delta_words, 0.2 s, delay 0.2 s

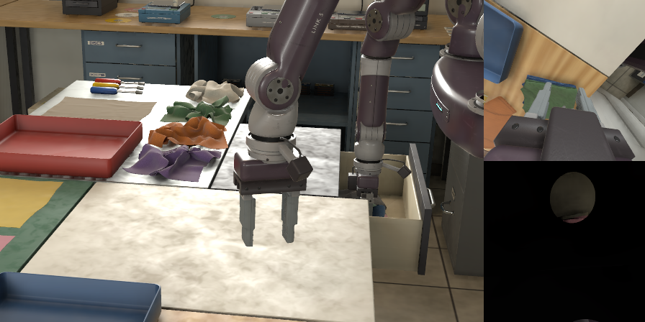R 313 775 1706, -1 100 -10, 12 10 99, 85. L 46 482 1009, 0 100 0, 97 0 23, 50. Base. Camera 1456, 1 34 94, 100 -2 0

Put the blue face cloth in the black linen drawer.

R right 1 down 1 away 6 tipaway 1 open 9 L right 0 tipaway 0
